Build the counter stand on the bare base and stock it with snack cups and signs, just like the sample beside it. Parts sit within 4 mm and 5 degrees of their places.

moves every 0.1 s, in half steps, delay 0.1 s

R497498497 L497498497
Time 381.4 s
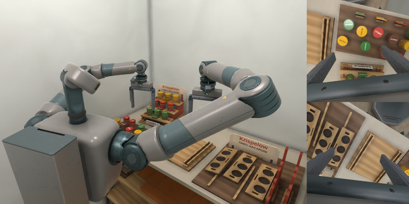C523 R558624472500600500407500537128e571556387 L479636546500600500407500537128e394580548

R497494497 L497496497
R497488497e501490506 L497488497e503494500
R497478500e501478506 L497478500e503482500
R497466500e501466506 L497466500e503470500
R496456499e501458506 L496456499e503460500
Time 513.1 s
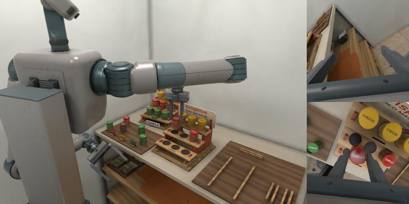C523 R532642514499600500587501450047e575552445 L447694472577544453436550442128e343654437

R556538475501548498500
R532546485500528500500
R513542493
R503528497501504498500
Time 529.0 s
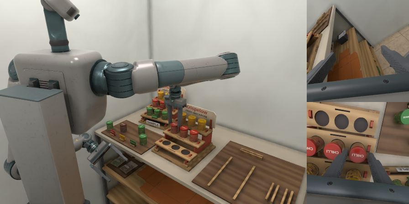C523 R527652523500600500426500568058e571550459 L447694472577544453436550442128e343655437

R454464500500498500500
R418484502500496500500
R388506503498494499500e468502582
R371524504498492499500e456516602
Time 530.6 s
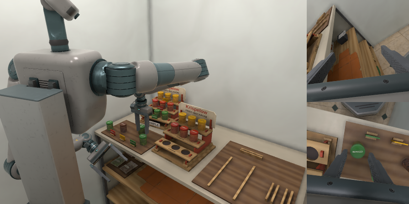C523 R478666525500600500420500561058e550564497 L447694472577544453436550442128e343654437

R498510499
R500522500
R501538498e492524504
R500546500e492528504
R499542497e490526505
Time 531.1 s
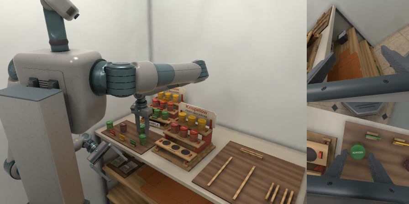C523 R479670525500600500420500561058e549567497 L447694472577544453436550442128e343655437

R496532499499500502500
hold
R499508497
R499500497
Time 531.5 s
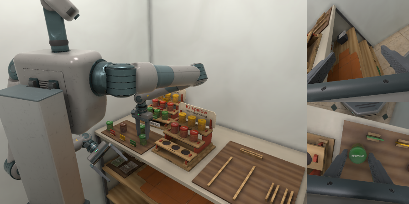C523 R478676525499600500420500561058e549570497 L447694472577544453436550442128e343655437

hold
hold
R498498499501500498485
hold
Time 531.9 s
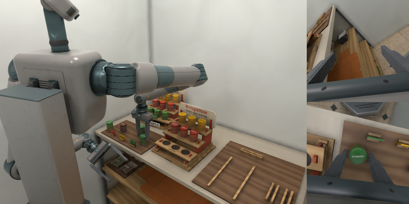C523 R478676525499600500420500561050e549570497 L447694472577544453436550442128e343655437

hold
hold
R499496497
R499482497500500500495
R499464497500502500500
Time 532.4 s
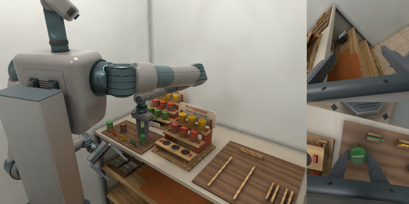C523 R478676525500600500420500561047e549570497 L447694472577544453436550442128e343655437

R504436495500512500500
R514420490500524500500
R527418481500546500500
R540434471498566499500e542462452
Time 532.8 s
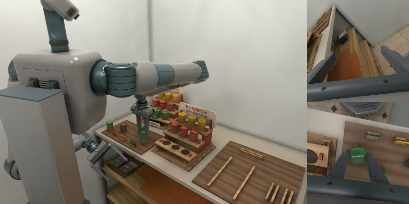C523 R480665524500600500426500567047e553563494 L447694472577544453436550442128e343655437

R549454465498580499500
R553472464498586499500
R551484463500588500500
R551488463500588500500
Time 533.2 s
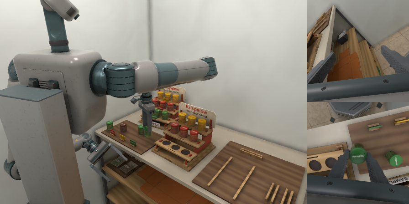C523 R488658519500600499465500594047e561561483 L447694472577544453436550442128e343655437

R552490462501588498500
R553490464501588498500e536500430
R551490463501588498500
R553490464501588498500
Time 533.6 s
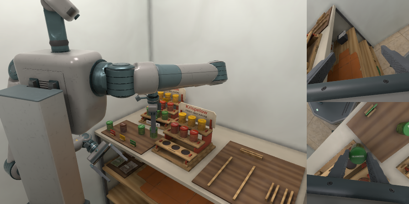C523 R498656512500600500517500599047e567561470 L447694472577544453436550442128e343655437

R551490463498586499500
R551490463500586500500
R551488463500588500500e524498424
R551488463501588498500e521494427
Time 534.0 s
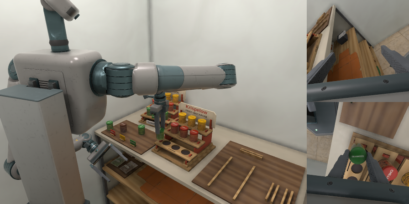C523 R507655506500600500564500577047e572562456 L447694472577544453436550442128e343655437

R551488463501588498500e519494424
R551488463499586497500e517498424
R551490463501588498500e513498424
R553490464501588498500e510494426
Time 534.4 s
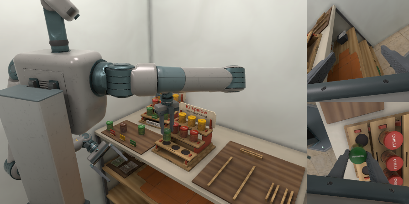C523 R517653500500600500594500533047e575561443 L447694472577544453436550442128e343655437

R551490463501588498500
R551488463500588500500
R551490463500588500500
R550492465501588498500
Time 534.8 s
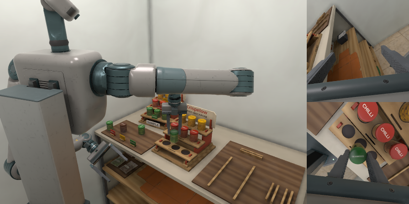C523 R526651494500600500598500481047e576561429 L447694472577544453436550442128e343655437

R550498465501586498500
R548508467501582498500
R543528469501570498500
R532544477501556498500
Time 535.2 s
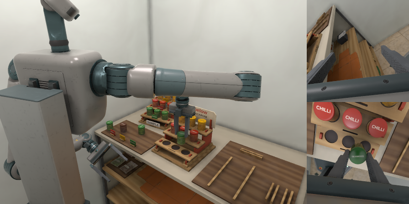C523 R535652488501600500576499435047e576561418 L447694472577544453436550442128e343655437

R520550483500536500500
R507544492e499506502
R501528498
hold
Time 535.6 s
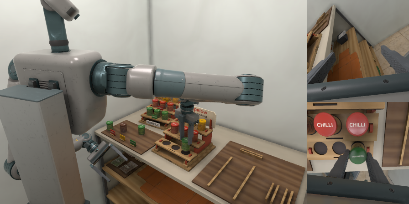C523 R539661485500600499561499421047e576562417 L447694472577544453436550442128e343655437

R498500499501500498500
hold
hold
R496498499
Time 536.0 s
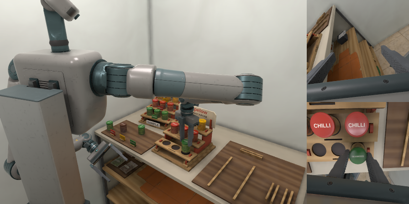C523 R539661485501600500561499420047e576562417 L447694472577544453436550442128e343655437

R496502499
R497506497
R497508497
R497510497
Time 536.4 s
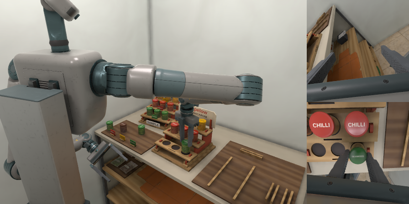C523 R539662485501600500561499420047e576562417 L447694472577544453436550442128e343655437

R498510499
R498510499
R498508499
R499508497
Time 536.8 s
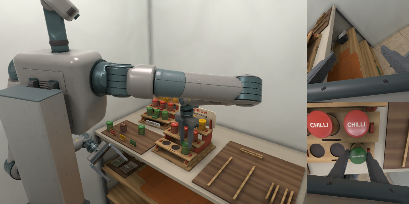C523 R539665485501600500561499420047e576563418 L447694472577544453436550442128e343655437

hold
hold
R496498499
hold
hold
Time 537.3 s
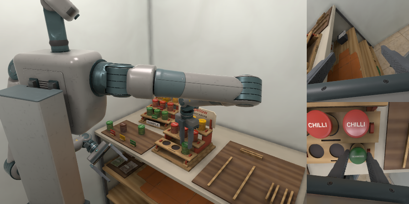C523 R539665485501600500561499420047e576563418 L447694472577544453436550442128e343655437

hold
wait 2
R498496499499500502511
R498494499
R498490499
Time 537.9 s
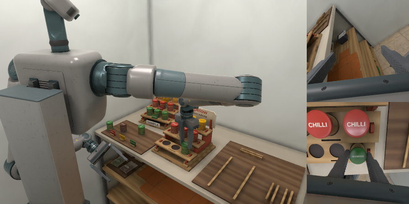C523 R539665485501600499561499421047e576563418 L447694472577544453436550442128e343655437

R496486499
R497474497
R496462501
R486454510501494498500
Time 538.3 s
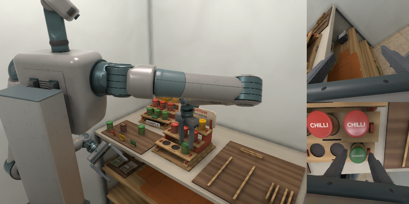C523 R539662485500600499561499420058e576562417 L447694472577544453436550442128e343655437

R473454527501484498500
R449466549500472500500
R433480569500462500500
R422494583500456500500e498510621
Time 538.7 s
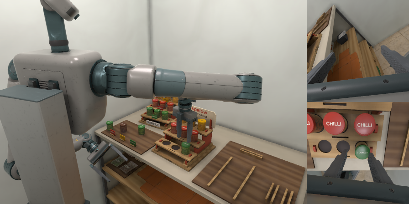C523 R534656491501600500569499427058e576562426 L447694472577544453436550442128e343655437

R419502586500454500500e491508631
R420506584500454500500
R418508583499452502500
R418508583499452502500
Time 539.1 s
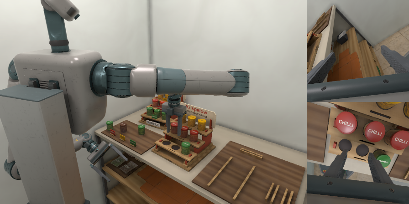C523 R520656506501600500586499449058e574564449 L447694472577544453436550442128e343655437

R417508585502452501500
R417510585502454501500
R417510585502454501500e449512616
R418510583500454500500e444508614
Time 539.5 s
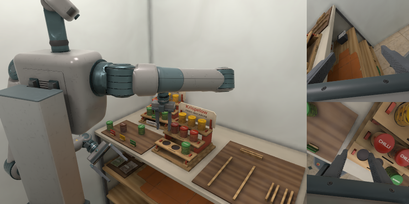C523 R507658521500600499597500475058e566567470 L447694472577544453436550442128e343655437

R418508583500452500500e439504611
R418508583502452501500e435506603
R417508585502452501500e433508596
R418510583502454501500e427510593
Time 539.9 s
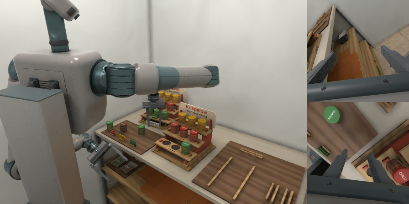C523 R493660536500600499600500504058e555568489 L447694472577544453436550442128e343655437

R420512584502454501500e425510588
R426514578502458501500
R435516568502462501500
R449518549502472501500
